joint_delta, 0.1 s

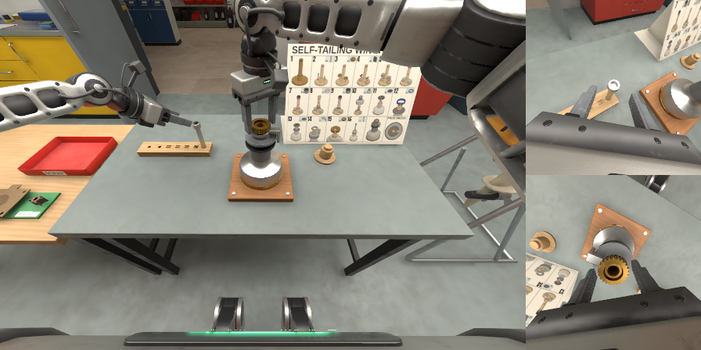R joints 103 6 -96 68 -76 91 -156, 498 6 217, 0 0 -100, -60 80 0, 62. L joints 89 59 -98 87 -73 35 -23, 599 254 166, 57 -48 -67, -65 -76 0, 58. Torso joints 381. Base. Head 0 50. Camera 117 0 469, 64 0 -77, 0 -100 0

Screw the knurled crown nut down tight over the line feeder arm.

R500500500500500500500461 B500500500
